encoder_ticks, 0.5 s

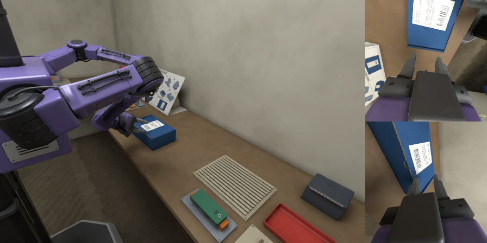R joints 107 2 50 122 -118 -106 80, 456 12 116, 89 6 -45, 45 3 89, 38. L joints 109 38 70 93 -46 -98 -6, 532 162 188, -1 0 -100, -100 -5 1, 52. Torso joints 756. Base. Camera 106 -711 563, 57 68 -46, 78 -63 5
3262,2072,2615,3437,702,844,2959,38,3288,2480,2839,3111,1530,939,1979,52,756,0,0,2048

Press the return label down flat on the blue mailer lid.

3434,2362,2604,3485,781,1247,2507,76,3238,2375,2840,3062,1490,1000,2016,26,757,0,0,2048
